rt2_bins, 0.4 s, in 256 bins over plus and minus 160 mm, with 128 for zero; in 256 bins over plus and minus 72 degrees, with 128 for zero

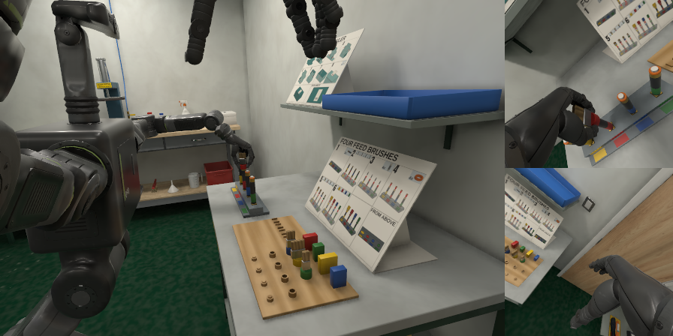R 323 -422 498, 1 0 -100, 100 -1 1, 96, tips 15 -12 123, 21 106 124, 4 106 125, -13 107 122, -28 104 102. L 442 421 148, 0 1 -100, -100 9 0, 21, tips 16 -29 124, 24 -65 125, 6 -64 125, -10 -43 56, -22 -42 51. Base. Camera 255 -701 462, 19 94 -28, 97 -22 -7

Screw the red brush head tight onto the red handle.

0 128 128 128 128 128 128 0 128 128 128 128 128 128 128 128 128 128 128 128 128 128 128 128 128 128 128 128 63 240 128 128 128 128 128 128 128 128 128 128 128 128 128 128 128 128 128 128
